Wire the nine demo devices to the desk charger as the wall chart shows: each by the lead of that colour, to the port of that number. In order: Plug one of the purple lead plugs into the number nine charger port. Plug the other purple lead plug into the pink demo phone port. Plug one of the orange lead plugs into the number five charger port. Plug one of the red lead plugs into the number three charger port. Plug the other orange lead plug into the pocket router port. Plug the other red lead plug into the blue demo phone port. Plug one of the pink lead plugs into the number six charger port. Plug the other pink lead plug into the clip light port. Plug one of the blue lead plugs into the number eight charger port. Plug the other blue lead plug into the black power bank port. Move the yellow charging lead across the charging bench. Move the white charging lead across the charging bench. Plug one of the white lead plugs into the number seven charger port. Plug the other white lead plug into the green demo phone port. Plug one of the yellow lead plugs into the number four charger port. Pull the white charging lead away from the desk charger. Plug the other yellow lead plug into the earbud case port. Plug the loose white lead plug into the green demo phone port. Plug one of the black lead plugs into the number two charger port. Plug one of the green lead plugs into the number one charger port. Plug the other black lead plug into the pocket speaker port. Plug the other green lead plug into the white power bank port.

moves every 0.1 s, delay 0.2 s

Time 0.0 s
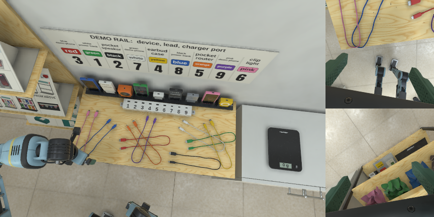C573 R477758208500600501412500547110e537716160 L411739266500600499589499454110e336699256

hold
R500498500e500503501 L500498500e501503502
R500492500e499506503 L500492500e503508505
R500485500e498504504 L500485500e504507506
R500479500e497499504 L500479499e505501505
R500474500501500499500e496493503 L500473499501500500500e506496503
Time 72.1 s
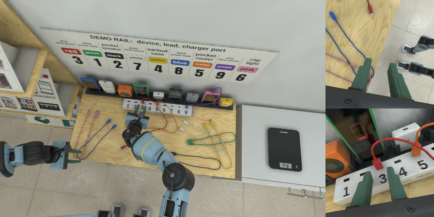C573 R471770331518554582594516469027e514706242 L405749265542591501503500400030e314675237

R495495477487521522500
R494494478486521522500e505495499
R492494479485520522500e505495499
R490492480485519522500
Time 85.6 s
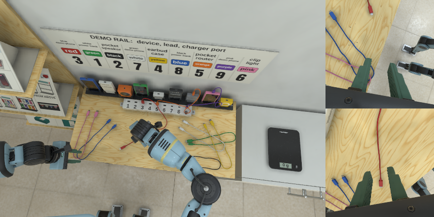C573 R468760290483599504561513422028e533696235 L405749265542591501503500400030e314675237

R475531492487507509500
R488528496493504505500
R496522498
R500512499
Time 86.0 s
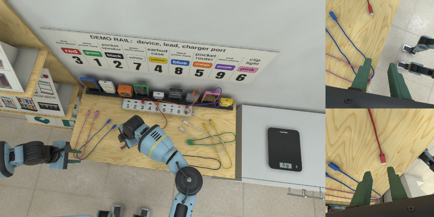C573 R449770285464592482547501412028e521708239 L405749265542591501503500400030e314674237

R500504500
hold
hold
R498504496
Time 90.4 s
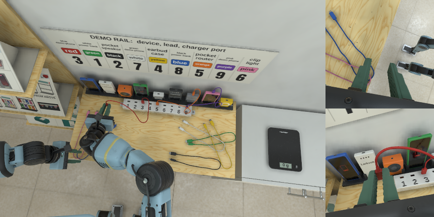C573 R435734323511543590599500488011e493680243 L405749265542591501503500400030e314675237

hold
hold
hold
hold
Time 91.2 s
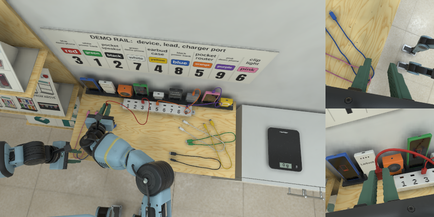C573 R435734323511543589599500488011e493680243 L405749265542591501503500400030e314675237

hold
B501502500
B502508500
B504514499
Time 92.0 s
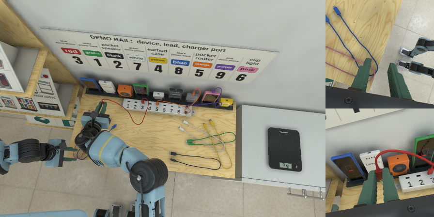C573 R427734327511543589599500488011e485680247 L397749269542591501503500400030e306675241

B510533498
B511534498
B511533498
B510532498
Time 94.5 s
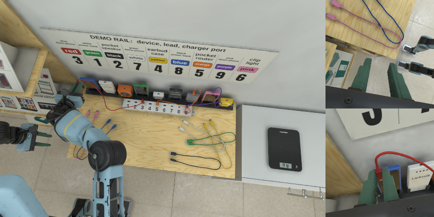C573 R399733351512541591599500487011e453684261 L368749284542591501501500400030e277675257

hold
R500500500
R496500499
R493500497
R494500498
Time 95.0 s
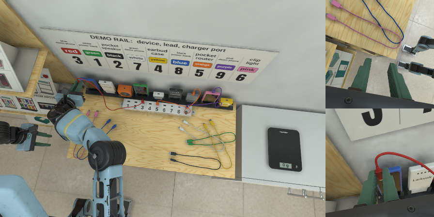C573 R399734352511540591599500487011e453684261 L368749284542591501501500400030e277675257

hold
R500500500
hold
R499500500
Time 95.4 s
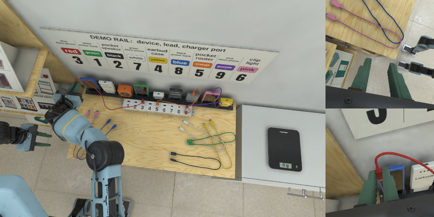C573 R397734351511540591599500487011e451684261 L368749284542591501501500400030e277675257

R495500503
R490500505
R492500503
hold
hold
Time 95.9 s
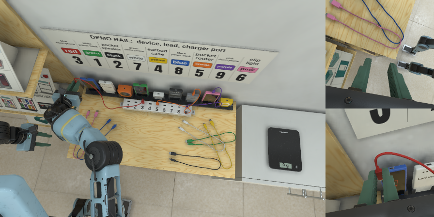C573 R394734352512540591599500487011e448686261 L368749284542591501501500400030e277675257

hold
hold
R506501506
R512502511
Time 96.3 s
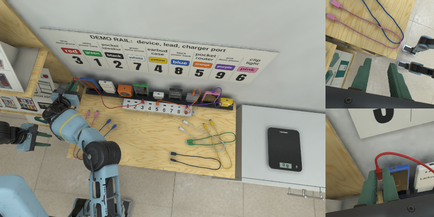C573 R394734352511540591599500487011e448686261 L368749284542591501501500400030e277675257

R516504515
R517505516
R514506513
R509506510
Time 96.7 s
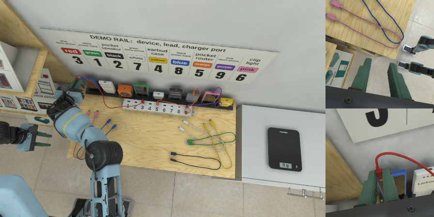C573 R400735357512541591599500487011e450688262 L368749284542591501501500400030e277675257

R504506506
R501505503
hold
hold
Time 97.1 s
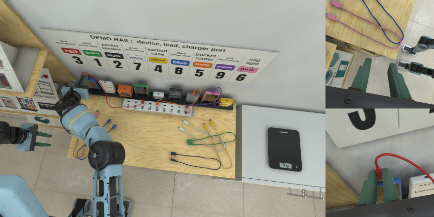C573 R403737361511541591599500487011e451690262 L368749284542591501501500400030e277675257

hold
R500500500500501500500
R500501500
R499504500500500500500
R499506500
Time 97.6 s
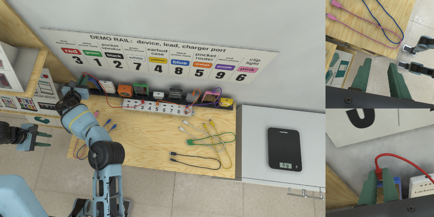C573 R403738362512540591599500487011e450691262 L368749284542591501501500400030e277675257

R500505499
R500506500
R500506500
R500508500
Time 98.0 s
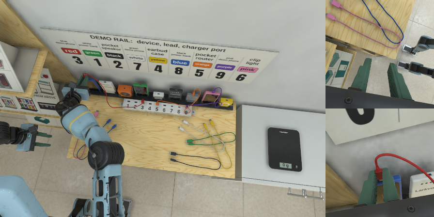C573 R403739361512540591599500487011e450692262 L368749284542591501501500400030e277675257

hold
R500508500
R500509500
hold
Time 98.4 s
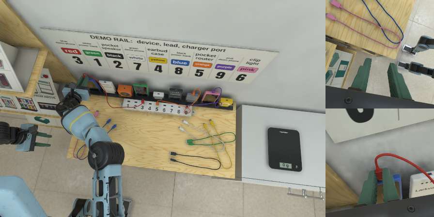C573 R403739361512539591599500487011e450692262 L368749284542591501501500400030e277675257

hold
hold
R500510501
R500511501
R500510500
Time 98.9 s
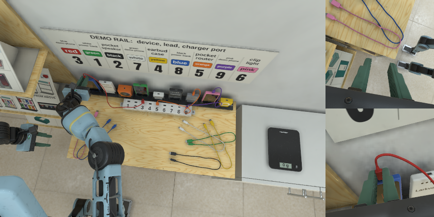C573 R403740361512538592599500487011e450693262 L368749284542591501501500400030e277675257

R500510500
R500511500
R500512500
R500513500
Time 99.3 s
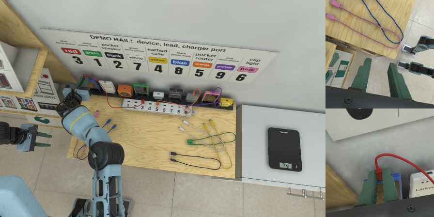C573 R403741361512538592599500487011e450693262 L368749284542591501501500400030e277675257

hold
hold
R500504501498500500500
R500505501497500500500
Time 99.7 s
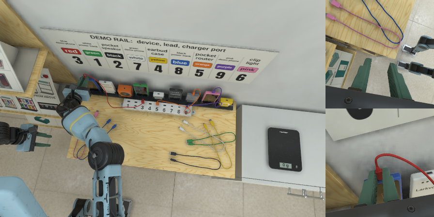C573 R403741361512537592599500487011e450694262 L368749284542591501501500400030e277675257

R500503500
R500500500
hold
hold
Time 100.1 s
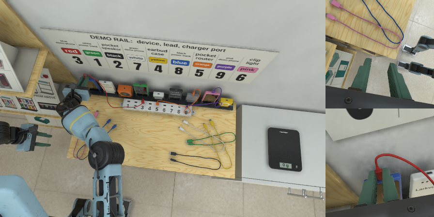C573 R403740361512539591599500487011e450693262 L368749284542591501501500400030e277675257

hold
R500500500499500500512
hold
hold
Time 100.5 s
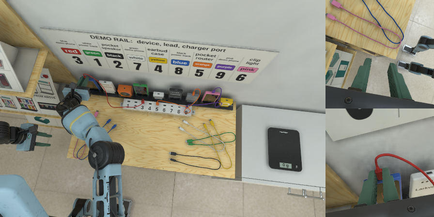C573 R403740361512540591599500487011e450693262 L368749284542591501501500400030e277675257

hold
hold
hold
hold
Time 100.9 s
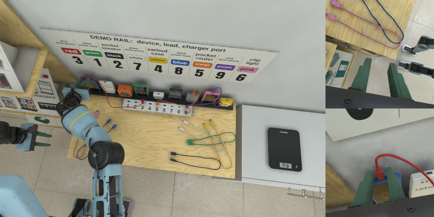C573 R403740361512541591599500487023e450693262 L368749284542591501501500400030e277675257

hold
R501496487
R501492474500501502500
R501492471499506512500
R501494474498512522500
R501496478498515526500
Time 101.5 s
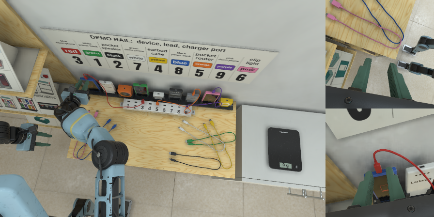C573 R403738352512542590598508483023e456688262 L368749284542591501501500400030e277675257

R501497479497517527500e512500499
R501496479497518527500
R500494479498518527508
R500496478498518527500
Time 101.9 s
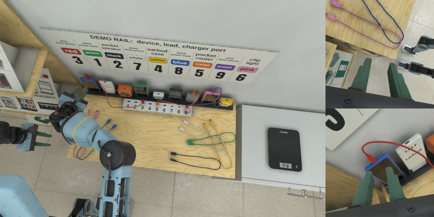C573 R404736344515549586584540463023e461689262 L368749284542591501501500400030e277675257

R501496479498519526500
R501497479498519525500
R501497478498520525500
R501497478497521524500
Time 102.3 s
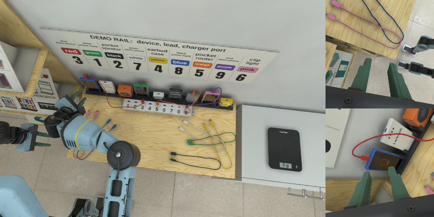C573 R404734334516558580548567443031e466692261 L368749284542591501501500400030e277675257

R501499478497521524500e505509499
R502503478498522524500e505511499
R502507480498523523500
R502515486498523522500
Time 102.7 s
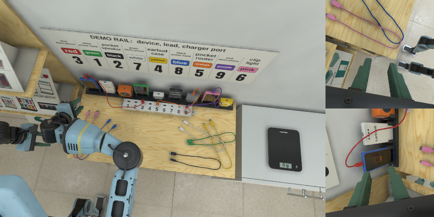C573 R404733324516566573500574433031e469696261 L368749284542591501501500400030e277674257

R501520493498523522500
R501523499498524521500
R500523502498524520500
R500523503498524520500
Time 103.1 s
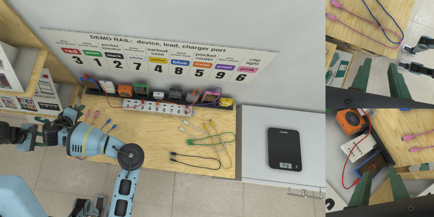C573 R405740319517574565453564439031e470705260 L368749284542591501501500400030e277675257

R500523504498525520500
R500523504497526519500e493519496
R500523503497526518500e493518496
R500523503498526518500e493519495
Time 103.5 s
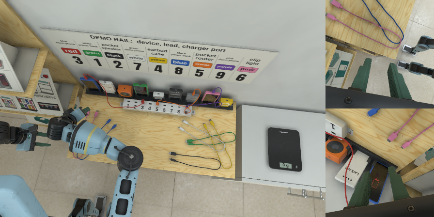C573 R405752321516582555414538467031e466718258 L368749284542591501501500400030e277675257

R500524502498527517500
R500523502497527516500
R500524501497526515500
R500524501498521512500
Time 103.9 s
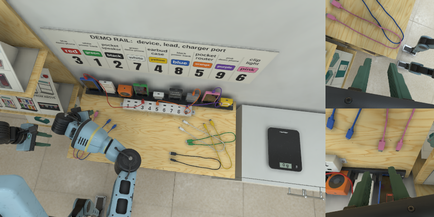C573 R405761322514587547401516500031e463725256 L368749284542591501501500400030e277675257

R500525501499515508500
R501524501499508504500
R501520501500502501500
R500512501
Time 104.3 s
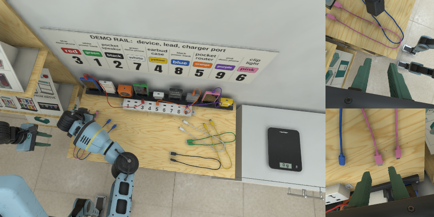C573 R405773323512591540404500529031e459733253 L368749284542591501501500400030e277675257

hold
hold
hold
R502507504
R503515508500501500500
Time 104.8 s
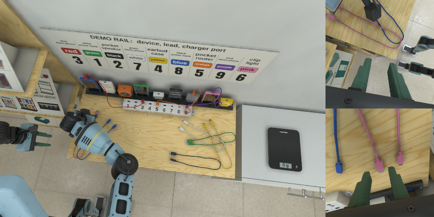C573 R405776323512591540404500529031e459735252 L368749284542591501501500400030e277675257

R502517507
R500514504500501500500
R500511502
R500508501e501500500
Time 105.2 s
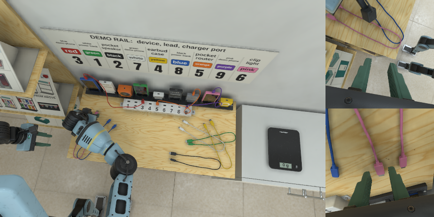C573 R406782326513591540405500530031e457736252 L368749284542591501501500400030e277675257

hold
R501501500
hold
hold
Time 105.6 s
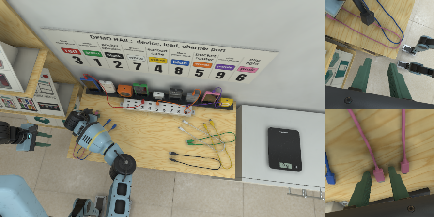C573 R406784326513591540405500530031e457736252 L368749284542591501501500400030e277675257

R502501501
R503501502500500499469
hold
hold
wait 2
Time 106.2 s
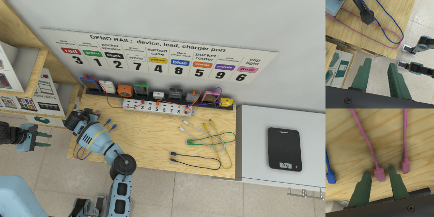C573 R406784326513591540405500530031e457736252 L368749284542591501501500400030e277675257

hold
hold
hold
R501498501
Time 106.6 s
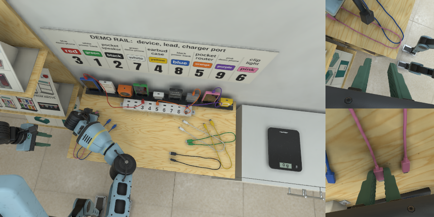C573 R406784326513591540405501530015e457736252 L368749284542591501501500400030e277675257

R501486501
R500471501501498500500
R500459501501491497500
R502456500502482493500
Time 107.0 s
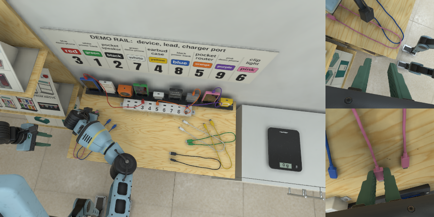C573 R407780327513591540405501530015e457735252 L368749284542591501501500400030e277675257

R509461499503475489500e523479507
R519469499503471486500
R528480498503471485500
R533491496504471484500
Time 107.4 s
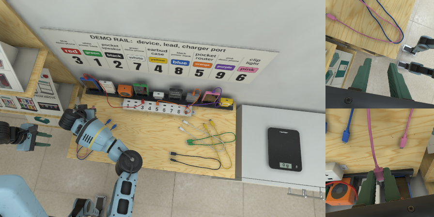C573 R410762326512587548401513500015e464727255 L368749284542591501501500400030e277675257

R536496495504472482500
R536498495504472481500
R535499496504473481500e540486488
R535499496504474480500
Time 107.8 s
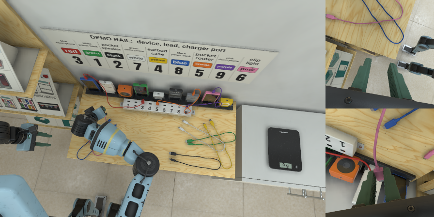C573 R424758324511581557417539461015e482723253 L368749284542591501501500400030e277675257

R534499496504475478500
R533499495504475478500
R533498496503476477500
R533499496503477476500
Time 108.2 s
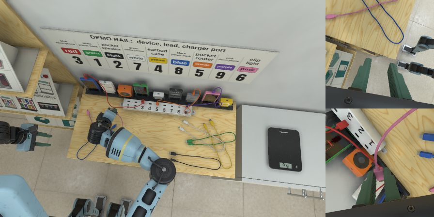C573 R440758322511574567455564437015e498717247 L368749284542591501501500400030e277675257

R533499496504477476500
R532499495503478475500e525484481
R532498496503479474500e522483482
R531498496503479474500e520486481
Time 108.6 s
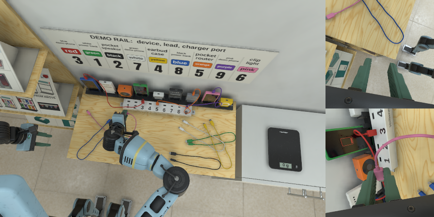C573 R454757320512566574504575433015e511711239 L368749284542591501501500400030e277675257

R531500496503480474500e520487480
R531499496503481473500e517488481
R530499495502481472500
R529498496502481472500
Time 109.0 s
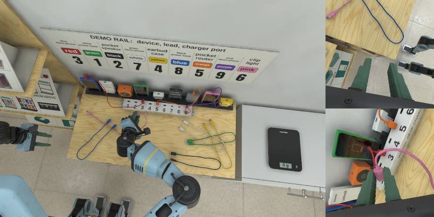C573 R468756319513557581553565446015e520704230 L368749284542591501501500400030e277675257

R529500496502482472500
R529500497502483472500
R528503499502483472500
R528507502502484473500
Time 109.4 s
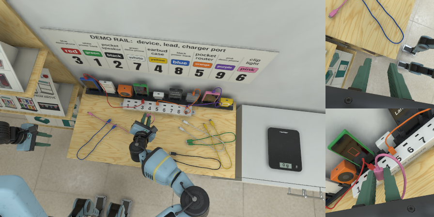C573 R481756317513549586588534467015e526700221 L368749284542591501501500400030e277674257

R527514507501489481500
R525520510500494490500
R520520511500498496500
R513516509e497505506
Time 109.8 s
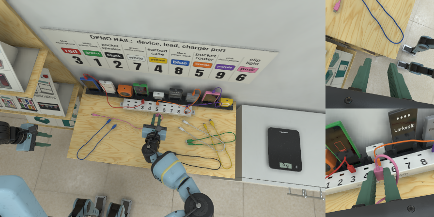C573 R494760318511544589599502487015e530700216 L368749284542591501501500400030e277674257

R506509505e497501506
Re499500502
hold
R500500500
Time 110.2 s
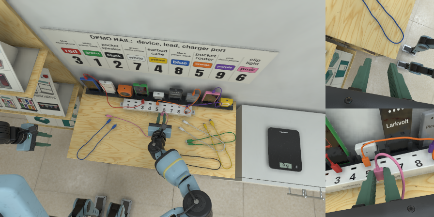C573 R498766322511543589599500488015e529702217 L368749284542591501501500400030e277675257

hold
R500500502
R502501510
R504502518
R506502525
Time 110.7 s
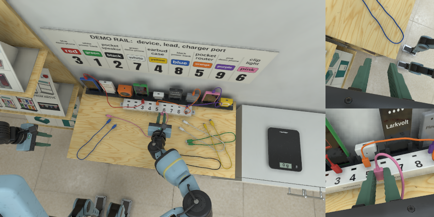C573 R498766322511543589599500487015e529702218 L368749284542591501501500400030e277675257

R506503528500500499500
R505505523
R503506516
R502505510
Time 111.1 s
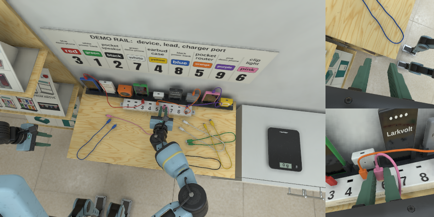C573 R501767332511543589599500487015e525703224 L368749284542591501501500400030e277675257

R501504505
hold
R500501500
hold
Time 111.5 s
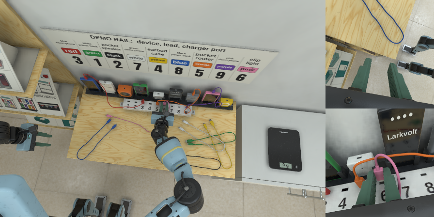C573 R502769337512543589599499487015e522705228 L368749284542591501501500400030e277675257

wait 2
R500503500
R500505500
R500505500
R500505500
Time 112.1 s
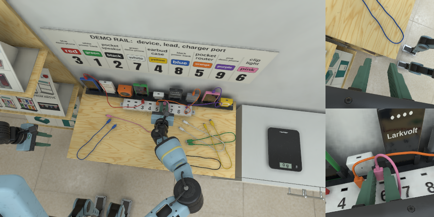C573 R502771337512543589599499487015e522706228 L368749284542591501501500400030e277675257

R500506501
R501506500
R501507501
R501508501
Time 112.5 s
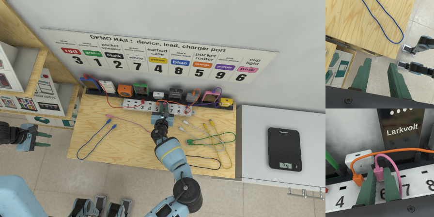C573 R502771337512543590599499487015e522707228 L368749284542591501501500400030e277675257

R500508501
hold
R500508501
R500509501
